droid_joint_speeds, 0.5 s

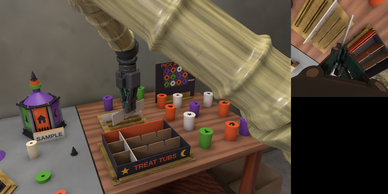R joints 126 -6 -60 108 58 -60 29, 583 -612 915, 0 2 -100, -93 36 1, 2. Torso joints 535. Base. Camera 288 124 1302, 27 -87 -40, -96 -29 -1

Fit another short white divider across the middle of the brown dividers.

[0.19, -0.05, 0.14, 0.23, -0.11, 0.18, -0.69, 1.00, -0.001, 0.000, 0.000, 0.000]
